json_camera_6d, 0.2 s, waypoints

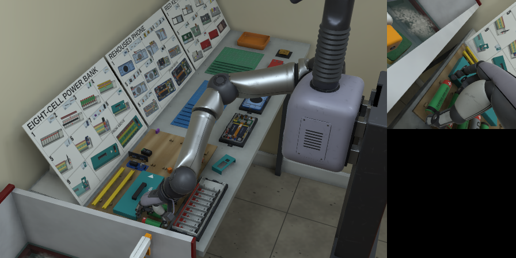R -118 256 1376, 1 79 61, -92 -24 33, 49, tips 13 -3 104, 13 81 105, 5 37 62, -9 34 55. Base. Camera 1065, -1 -79 -61
{"arm": {"position": [-0.118, 0.256, 1.376], "rotation": [-0.402, 0.565, -0.721, -0.916, -0.236, 0.325], "gripper": 0.049, "thumb": [0.013, -0.003, 0.104], "index": [0.013, 0.081, 0.105], "middle": [0.005, 0.037, 0.062], "ring": [-0.009, 0.034, 0.055]}, "base": [0.000, 0.000, 0.000]}

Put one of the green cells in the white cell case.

{"arm": {"position": [-0.117, 0.260, 1.378], "rotation": [-0.401, 0.564, -0.722, -0.916, -0.236, 0.325], "gripper": 0.049, "thumb": [0.013, -0.003, 0.104], "index": [0.013, 0.081, 0.105], "middle": [0.006, 0.036, 0.063], "ring": [-0.009, 0.034, 0.055]}, "base": [0.000, 0.000, 0.000]}
